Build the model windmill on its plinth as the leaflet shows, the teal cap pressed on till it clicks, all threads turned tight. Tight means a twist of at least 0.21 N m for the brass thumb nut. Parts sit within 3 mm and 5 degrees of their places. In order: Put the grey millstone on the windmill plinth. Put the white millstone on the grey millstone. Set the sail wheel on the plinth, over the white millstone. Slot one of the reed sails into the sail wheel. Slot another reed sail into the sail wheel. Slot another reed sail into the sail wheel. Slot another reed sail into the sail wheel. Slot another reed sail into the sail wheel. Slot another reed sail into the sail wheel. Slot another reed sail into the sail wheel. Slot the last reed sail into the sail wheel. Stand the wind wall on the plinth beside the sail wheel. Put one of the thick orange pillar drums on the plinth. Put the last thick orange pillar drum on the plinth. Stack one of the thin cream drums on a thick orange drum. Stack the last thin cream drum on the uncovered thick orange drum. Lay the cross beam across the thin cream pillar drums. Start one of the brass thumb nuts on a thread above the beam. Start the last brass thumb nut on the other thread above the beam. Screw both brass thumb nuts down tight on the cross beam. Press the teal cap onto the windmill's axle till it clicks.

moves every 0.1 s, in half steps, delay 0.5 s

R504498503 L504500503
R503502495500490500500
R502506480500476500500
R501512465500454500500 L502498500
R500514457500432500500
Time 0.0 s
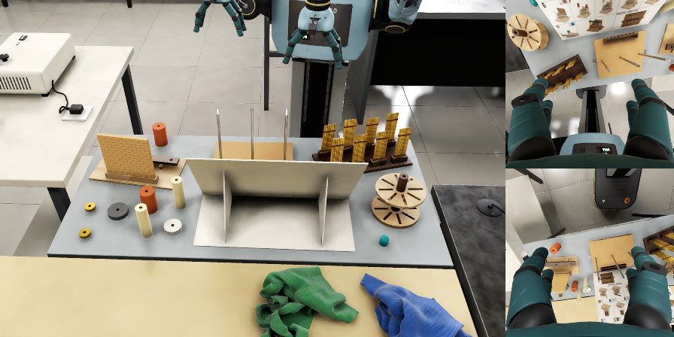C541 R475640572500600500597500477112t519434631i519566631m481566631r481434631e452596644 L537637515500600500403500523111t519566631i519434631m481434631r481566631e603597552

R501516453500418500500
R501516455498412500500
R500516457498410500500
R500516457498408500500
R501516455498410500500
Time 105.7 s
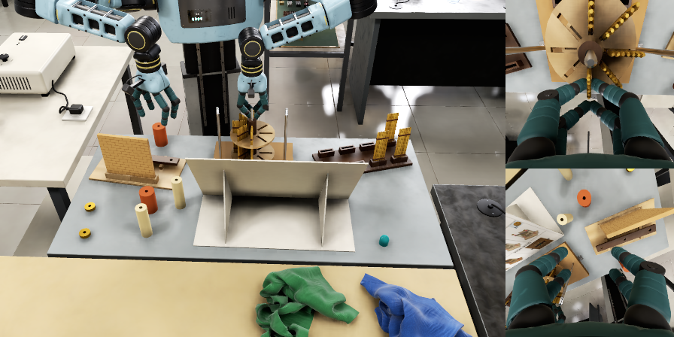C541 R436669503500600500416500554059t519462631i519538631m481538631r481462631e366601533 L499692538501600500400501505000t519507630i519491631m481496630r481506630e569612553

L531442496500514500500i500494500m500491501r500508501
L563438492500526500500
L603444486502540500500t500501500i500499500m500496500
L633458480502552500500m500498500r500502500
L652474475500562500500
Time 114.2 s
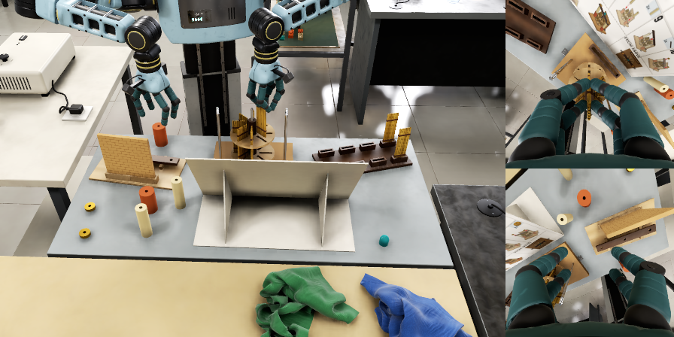C541 R436669503500600500416500554059t519462631i519538631m481538631r481462631e366601533 L508669512500600500425500434000t519507630i519494631m481490631r481508631e569599557

L504516501
L504516503
L502518502
L501522504
L500530502
L500538502
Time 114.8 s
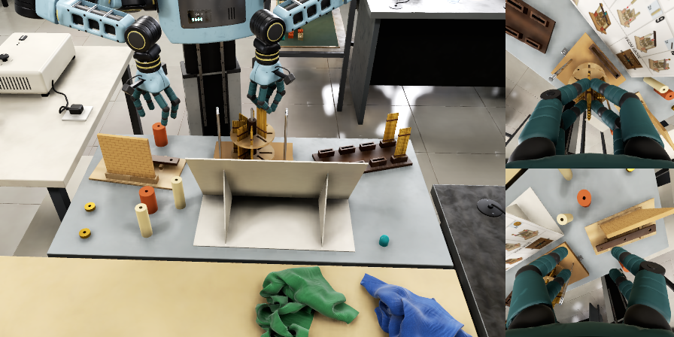C541 R436669503500600500416500554059t519462631i519538631m481538631r481462631e366601533 L508670512499600500426499433000t519507630i519494631m481490631r481508631e569599557

L500556502
L502572502
L502572502e493528486
L502560502500500502500e492524488
L499544504e492516490
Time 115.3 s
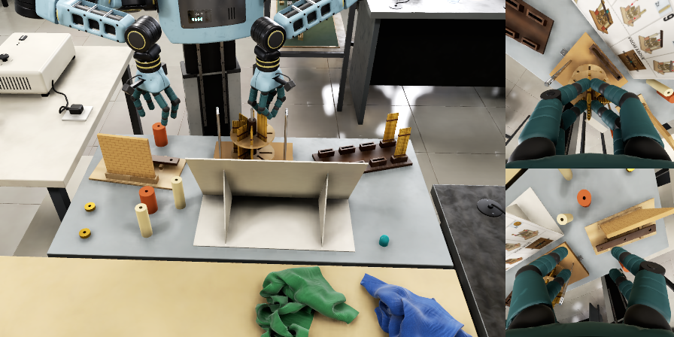C541 R436669504500600500416500554059t519462631i519538631m481538631r481462631e366601533 L508675512499600500426499433000t519507630i519494631m481490631r481508631e569601556

L501530504
L501518504
hold
hold
hold
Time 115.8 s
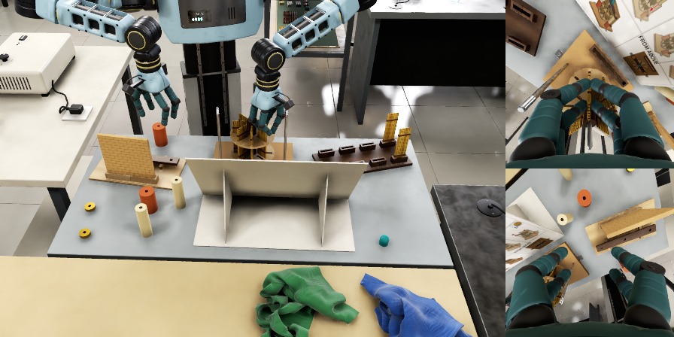C541 R436669503500600500416500554059t519462631i519538631m481538631r481462631e366601533 L508689512499600501426499433000t519507630i519494631m481490631r481508631e568607553

hold
L500496502t500501500i500500499m500502498r500498498
L500494502t500506500i500493500m500497499r500504499
L500488502t500509501i500489501m500493500r500508500
L502472502t500508500m500493500r500509500
L505452505500498500500t500505500i500493500
L520430512500490500500t500502500r500503500
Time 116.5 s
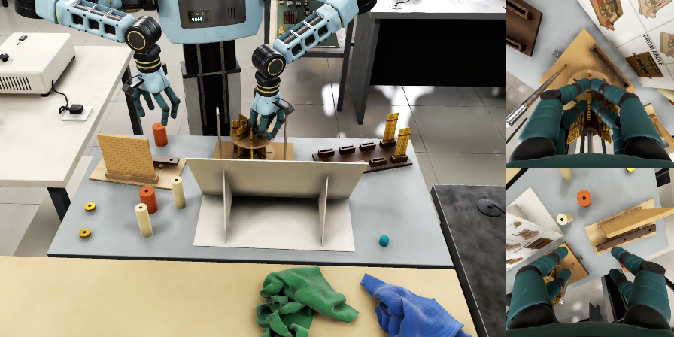C541 R436669503500600500416500554059t519462631i519538631m481538631r481462631e366601533 L508692512498600500426499433000t519507630i519494631m481490631r481508631e568609553

L542418523500482498500
L578424536500470498500
L608440550502464498500
L631464559502456500500
L643484561502452500500e577516624
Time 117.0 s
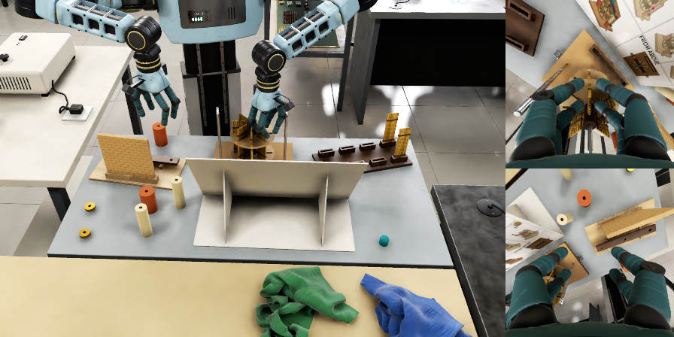C541 R436669503500600500416500554059t519462631i519538631m481538631r481462631e366601533 L508688512498600500426499433016t519517631i519484631m481483631r481517631e568607554

L647502560502450498500
L647516558503448496500
L646526556503448496500
L646534554503446496500
L645540551503448496500
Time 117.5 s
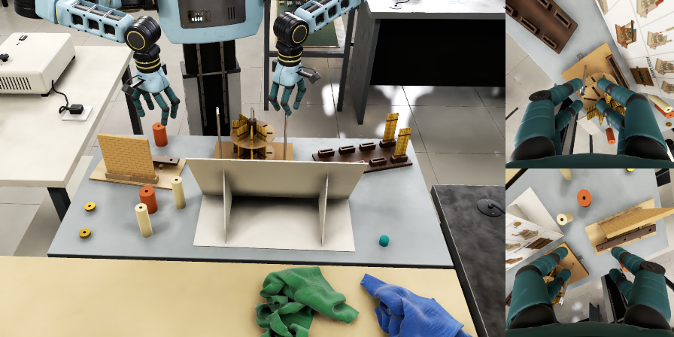C541 R436669503501600500416500554059t519462631i519538631m481538631r481462631e366601533 L525674520499600499442498419019t519517631i519482631m481482631r481518631e582603570

L643546549502450498500
L644550547503452496500
L644554547503456496500
L638554544503460496500
L626554542501466496500
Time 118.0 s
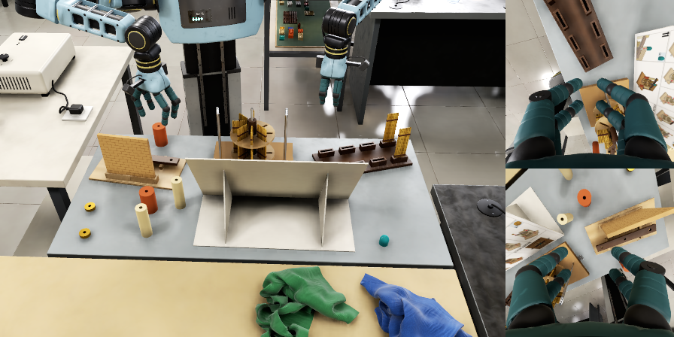C541 R436669504501600500416500554059t519462631i519538631m481538631r481462631e366601533 L560677532499600499480499402019t519517631i519482631m481482631r481518631e594615604

L602546533501476496500
L575534525501484496500
L542522515
L519514508
L504508503
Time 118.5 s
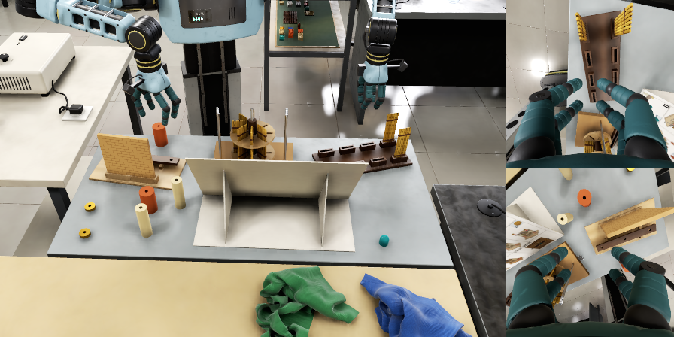C541 R436669504500600500416500554059t519462631i519538631m481538631r481462631e366601533 L587687541499600500511500401019t519517631i519482631m481482631r481518631e594621616

hold
hold
hold
hold
hold
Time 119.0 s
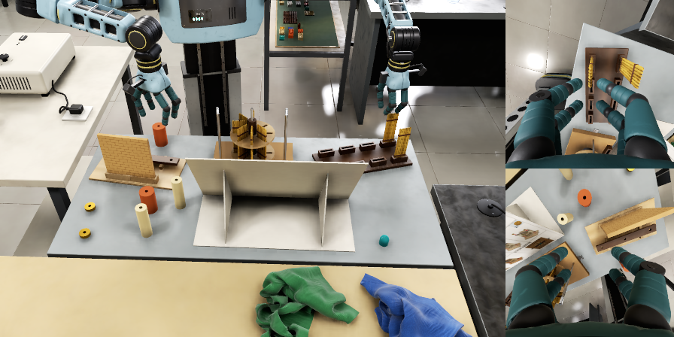C541 R436669504500600500416500554059t519462631i519538631m481538631r481462631e366601533 L602694545500600501523501403019t519517631i519482631m481482631r481518631e593622619

L498498502
L496498501
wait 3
L496514499t500495500i500504500m500504500r500495500
L496530499
L496540499t500495500i500504500m500504500
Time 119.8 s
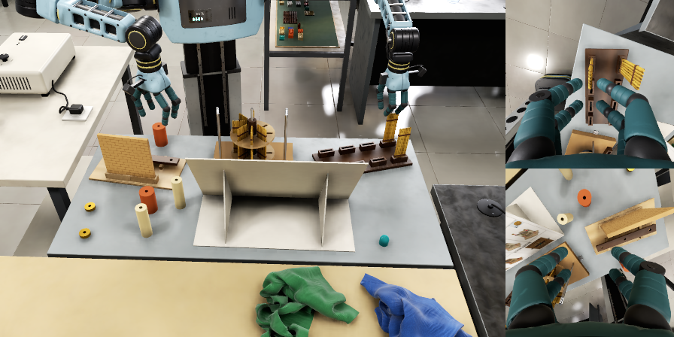C541 R436669504500600500416500554059t519462631i519538631m481538631r481462631e366601533 L602695545500600501523501403019t519517631i519482631m481482631r481518631e593622619

L498538500t500495500i500504500m500504500r500495500
L498524502t500495500i500504500m500504500r500495500
L498510502t500495500i500504500m500504500r500495500
Lt500495500i500504500m500504500r500495500
Lt500501500i500499500m500504500r500495500
L498500502t500501500m500504500
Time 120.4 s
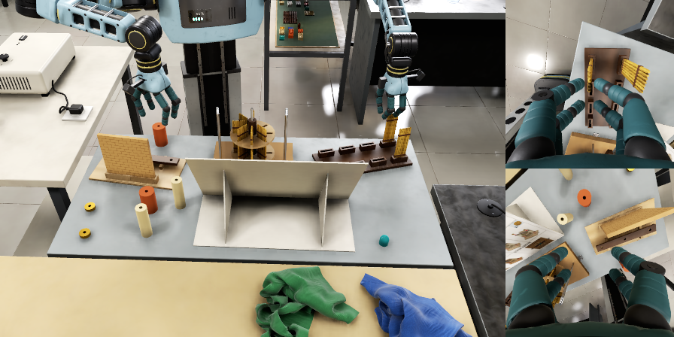C541 R436669504500600500416500554059t519462631i519538631m481538631r481462631e366601533 L602700545500600501523501403010t519512631i519486631m481486631r481513631e594622617

Lm500504500
Lt500495498i500507497m500505497r500494497
Lt500486494i500520491m500517491r500482490
Lt500479488i500530482m500528481r500471480
Lt500479487i500532480m500530479r500469478
